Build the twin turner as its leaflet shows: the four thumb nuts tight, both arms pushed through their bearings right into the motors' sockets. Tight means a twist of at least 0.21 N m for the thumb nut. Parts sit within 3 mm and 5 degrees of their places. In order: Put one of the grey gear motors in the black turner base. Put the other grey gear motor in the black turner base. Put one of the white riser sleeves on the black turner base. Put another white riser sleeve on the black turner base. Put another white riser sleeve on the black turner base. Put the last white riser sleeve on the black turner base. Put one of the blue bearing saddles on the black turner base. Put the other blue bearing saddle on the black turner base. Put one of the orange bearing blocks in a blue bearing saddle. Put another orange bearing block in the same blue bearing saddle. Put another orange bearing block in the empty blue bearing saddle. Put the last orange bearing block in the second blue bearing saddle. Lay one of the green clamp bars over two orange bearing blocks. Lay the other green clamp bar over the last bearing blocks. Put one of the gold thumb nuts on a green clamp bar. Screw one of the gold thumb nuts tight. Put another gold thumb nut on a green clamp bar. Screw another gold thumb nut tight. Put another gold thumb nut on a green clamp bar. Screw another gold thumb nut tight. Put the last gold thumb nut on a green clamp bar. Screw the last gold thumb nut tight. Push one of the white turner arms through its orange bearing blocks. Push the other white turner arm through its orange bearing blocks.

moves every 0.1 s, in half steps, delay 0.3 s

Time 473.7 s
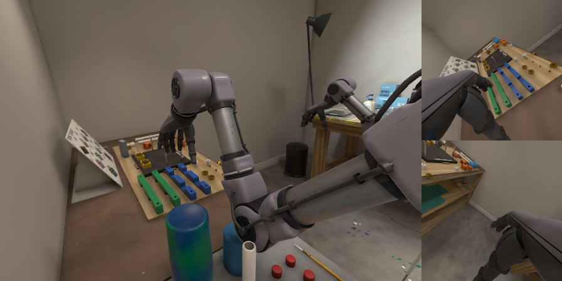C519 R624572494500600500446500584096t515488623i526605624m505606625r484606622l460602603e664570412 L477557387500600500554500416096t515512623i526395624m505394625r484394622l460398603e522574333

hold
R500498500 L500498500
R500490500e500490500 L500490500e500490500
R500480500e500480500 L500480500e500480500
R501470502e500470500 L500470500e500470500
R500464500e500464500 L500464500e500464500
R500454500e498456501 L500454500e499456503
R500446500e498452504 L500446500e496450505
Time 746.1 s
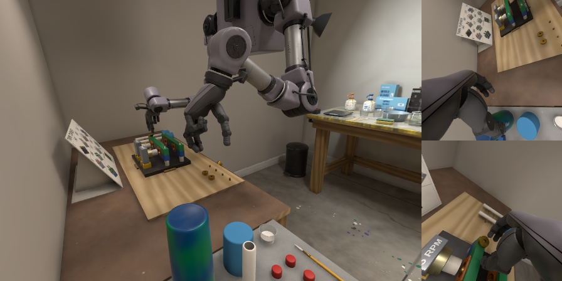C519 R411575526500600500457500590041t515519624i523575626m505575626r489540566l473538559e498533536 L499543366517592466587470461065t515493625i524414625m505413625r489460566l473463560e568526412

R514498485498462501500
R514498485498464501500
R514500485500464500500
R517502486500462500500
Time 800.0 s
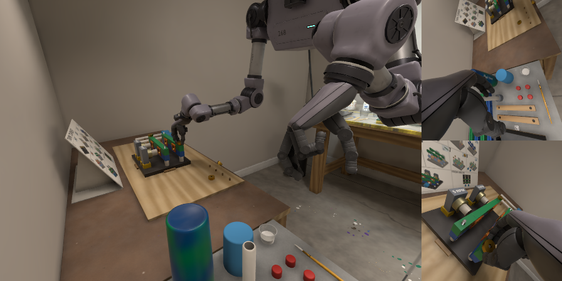C519 R456582490501600501429500570024t515527625i522567625m505565626r489540566l473538560e548534504 L546543328517592466587470461065t515493625i524414625m505413625r489460566l473463560e616526373

Rt503532488i499487495m500488494r500500497
R500500500500504500500t504533487i499485495m500487494l500500497
R500500500500522500500i499484494m500485493r500500497
R500500500500540500500r500500497l500500498
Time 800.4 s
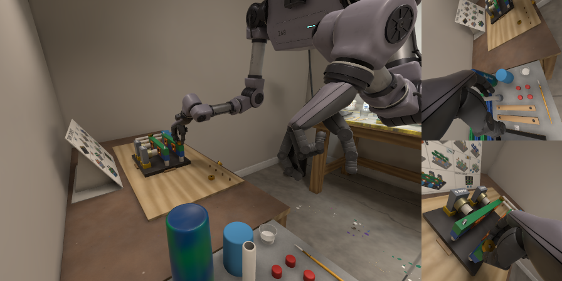C519 R456582490501600500428500569021t515528624i522565625m505563625r489540565l473538559e549534505 L546543328517592466587470461065t515493625i524414625m505413625r489460566l473463560e616526373

R500500500500550500500l500500498
R500500500500552500500t507532487i499485495r500500497l500500498
R501500502502552499500
R501500502502550499500t512532487r500501497l500501498
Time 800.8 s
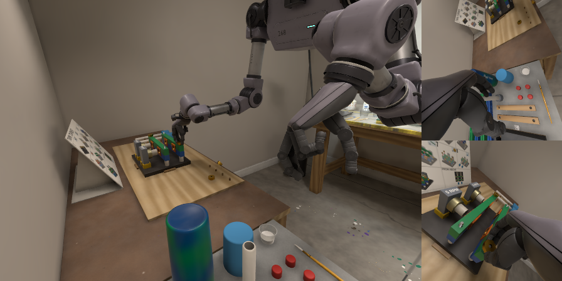C519 R456582490500600500442500582019t511529624i522564625m505563625r489540561l473538556e547534502 L546543328517592466587470461065t515493625i524414625m505413625r489460566l473463560e616526373

R500498500502546499500
R500498500500540500500t515532487l500501498
R494498499501524502500i499483494m500491496r500501499l500501498
hold
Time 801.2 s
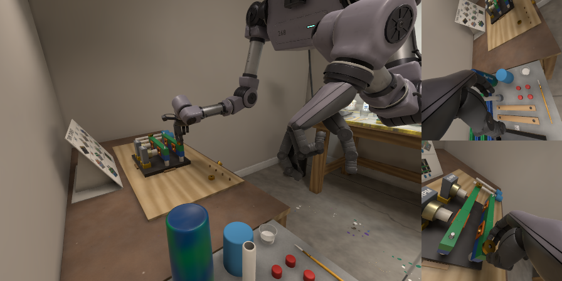C519 R456582490500600500471500596019t508529624i522564625m505563625r489540558l473538554e539532496 L546543328517592466587470461065t515493625i524414625m505413625r489460566l473463560e616526373

hold
R490496500498500501500t514530487i498482494m500493497r500501499l500501499
hold
hold
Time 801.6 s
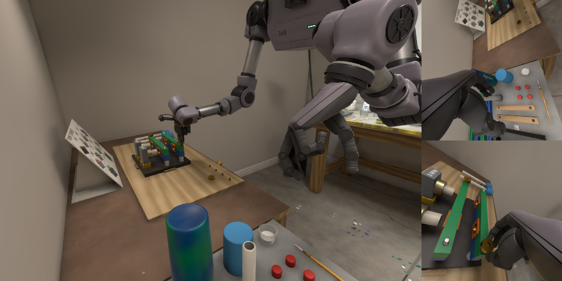C519 R457582490501600501490499599015t510531623i522565625m505558623r488542556l472539551e535531494 L547543328517592466587470461065t515493625i524414625m505413625r489460566l473463560e616526373

Rt511523492i499486496m500495498
Rt504508498i500495499m500498499
Rt500499500i500500499m500501500
Ri500501500
Rt501500500m500501500
Rt502500500i500501500
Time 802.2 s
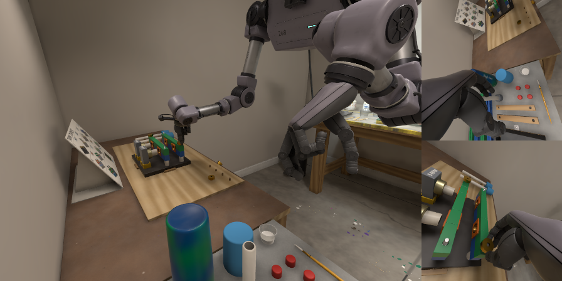C519 R457582490501600501490499599017t510530623i522566625m505559623r488543556l472540551e535531494 L547543328517592466587470461065t515493625i524414625m505413625r489460566l473463560e616526373

Rt502499500i500503500m500502500
Rt504494500i501506500m500508500r500499503l500499503
Rt506494500m500511500r500499505l501498505
R497500499i500503500m500510501r500499506l501498506
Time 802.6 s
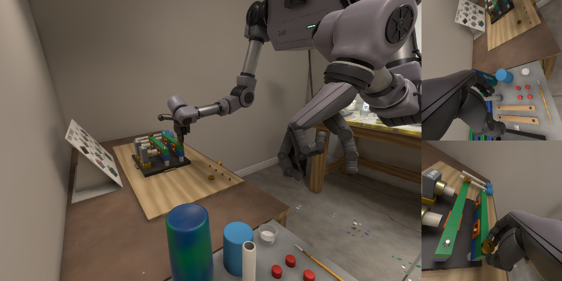C519 R457582490501600501490499599022t509527624i522567625m505561624r488543556l472540551e535531494 L546543328517592466587470461065t515493625i524414625m505413625r489460566l473463560e616526373

R500502500500494500500t503499500i500499500m500504501r500499506l500499505
R500502500500468500500t501500501m500500501r500499505l500499504
R500500500500440500500t500501501
R503500501500426500500r500499502
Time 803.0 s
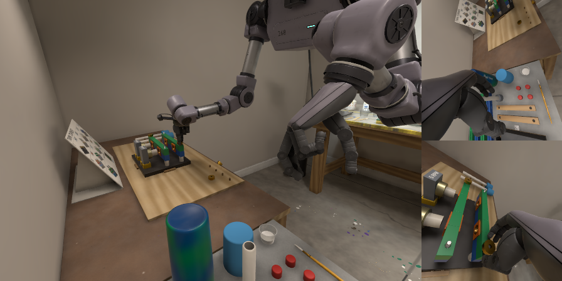C519 R456582490501600501490499599035t514522624i523573625m505572624r488542560l473538555e535531494 L546543328517592466587470461065t515493625i524414625m505413625r489460566l473463560e616526373

R500500500500424500500t500502500i500498500m500499500
R500500500498436501500t500505500i500495500m500496500
R501500502498454501500t500508500i499492500m500492500
R500500500498476501500t500510500i499490500m500490500
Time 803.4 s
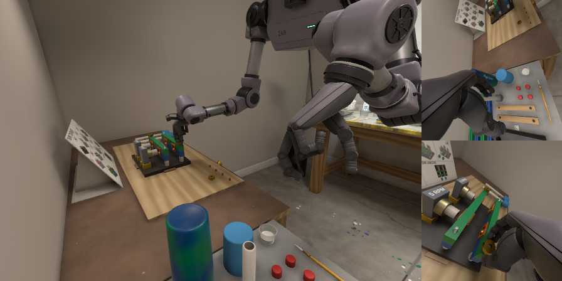C519 R456582490501600501450500586034t515522625i523571625m505572625r489540566l473537559e542533498 L546543328517592466587470461065t515493625i524414625m505413625r489460566l473463560e616526373

R500500500500492500500t500500499i500497500m500495500
Rt500502499m500499500
Rt501515496i499492498m500495498r500500499l500501499
R502500499500502500500t503527491i499486495m500490495r500500497l500500498
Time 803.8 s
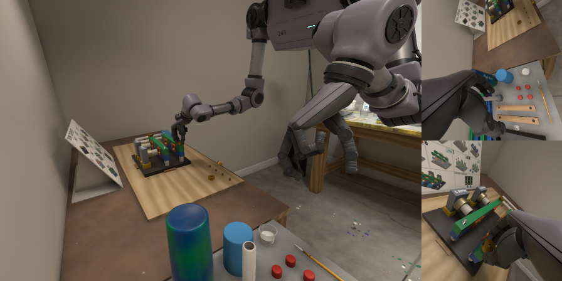C519 R456582490500600501428500569022t515527625i522565626m505564626r489540566l473537559e549534505 L546543328517592466587470461065t515493625i524414625m505413625r489460566l473463560e616526373

R500500500500506500500t504535486i498481493m500486493l500500497
R500500500500522500500t504533487r500500497
R500500500500540500500r500500497l500500498
R500500500500550500500l500500498
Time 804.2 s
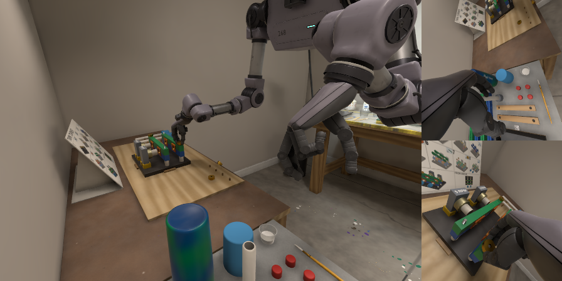C519 R456582490500600501428500569020t515528624i522565626m505563625r489540565l473538558e549534505 L546543328517592466587470461065t515493625i524414625m505413625r489460566l473463560e616526373

R500500500500550500500t508532487m500486494r500500497l500500498
R500500500500552500500
R503500501500550500500t513533487r500501497l500501498
R502498499502548499500
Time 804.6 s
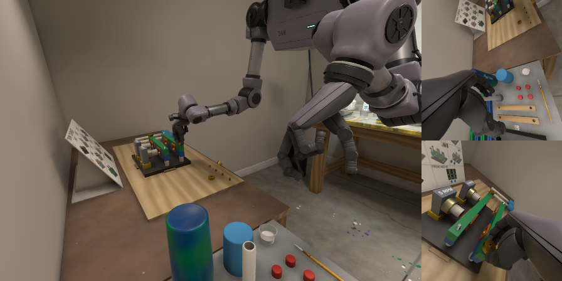C519 R456582490500600500450500587019t509529624i522564625m505563625r489540561l473537555e545533501 L546543328517592466587470461065t515493625i524414625m505413625r489460566l473463560e616526373

R502498499502540499500
R493498497500524500500t515532486i498481493m500491495r500501499l500501498
hold
Rt514530487i498480493m500493497r500501499l500501499
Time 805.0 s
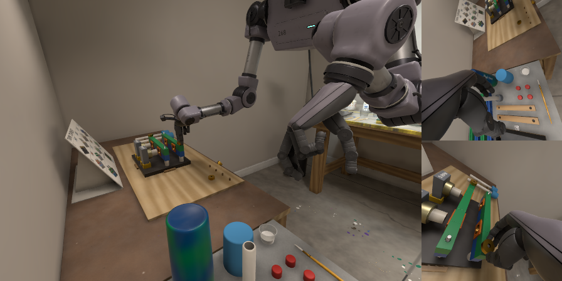C519 R457582490501600501479499598016t508530624i522564625m505559624r488541558l473538553e538532495 L546543328517592466587470461065t515493625i524414625m505413625r489460566l473463560e616526373

hold
Rt511523492i499484495m500495498r500501499l500501500
Rt504508498i499494498m500498499r500500501
Rt500499500i500500499m500500499r500499501l500499500
Ri500501500l500499500
R492498498t501500500i500501500m500501500
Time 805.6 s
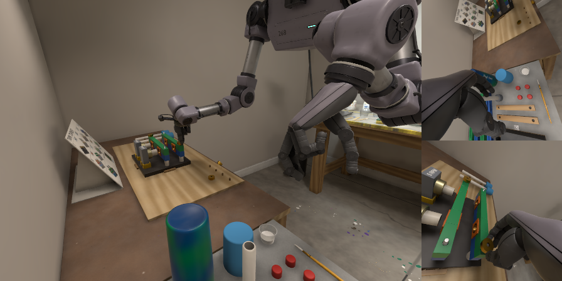C519 R457582490502600501490499599015t510532623i522565626m505558623r488542556l472540551e535531494 L547543328517592466587470461065t515493625i524414625m505413625r489460566l473463560e616526373

Rt502500500i500501500
Rt502498500i500503500m500502500
Rt505494500i501506500m500508501r500500502l500499502
Rt507493500m500511501r500499505l500499505
Ri500502500m500511502r500499506l500499506
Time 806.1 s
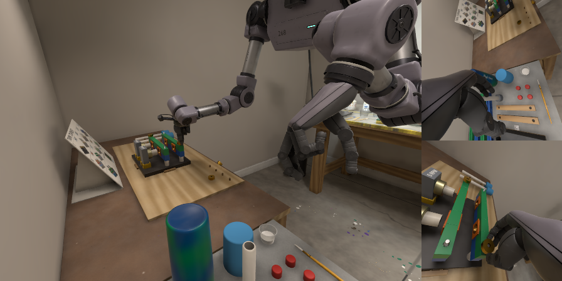C519 R457582490501600501490499600020t508529624i522567626m505560623r488541557l472539551e535531494 L546543328517592466587470461065t515493625i524414625m505413625r489460566l473463560e616526373

Rt503498501m500504501r500499506l500499505
Rl500500503
R500500500500494500500t500501501m500498500l500500502
R500500500500468500500t500501500r500500501
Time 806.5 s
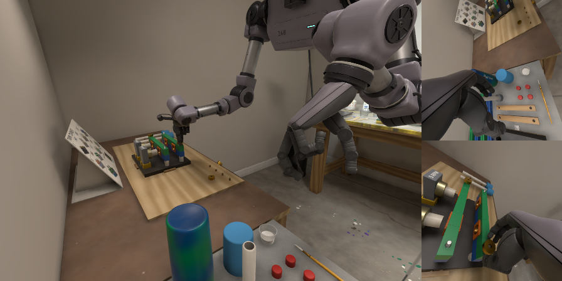C519 R456582490501600501490499599035t514522624i523572626m505571625r489540562l473538556e534531494 L546543328517592466587470461065t515493625i524414625m505413625r489460566l473463560e616526373

R500500500498440501500
R503502501498426501500
R501500502500424500500t500502500i500498500m500499500
R500498500500436500500t500505500i499494500m500495500
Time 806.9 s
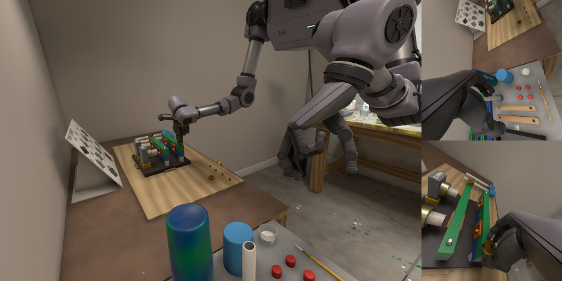C519 R456582490501600501486499599035t515522625i523572626m505572625r489540565l473538559e537531495 L546543328517592466587470461065t515493625i524414625m505413625r489460566l473463560e616526373

R500498500500454500500t500509500i499491500m500492500
R500500500498474501500t500511500i499489500m500490500
Rt500499500i500498500m500495500
Rt500506498i500495498m500498499
